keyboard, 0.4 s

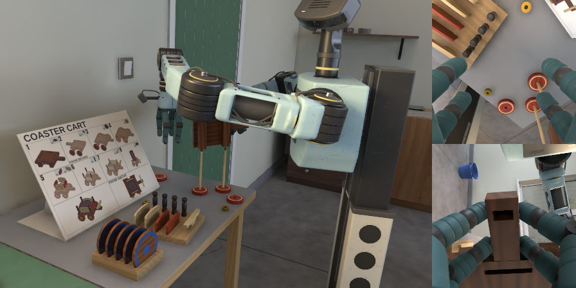R 97 293 1241, 31 11 -95, -10 -98 -14, 19, tips 19 -18 130, 19 17 130, -19 20 130, -19 -16 129. L -127 291 1043, 0 100 -3, -33 2 94, 65, tips 19 41 131, 19 -41 131, -19 -41 131, -19 41 131. Base. Camera 533, 2 28 96, 100 -5 0

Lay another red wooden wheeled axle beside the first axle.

R> r2 k2 j4 x15
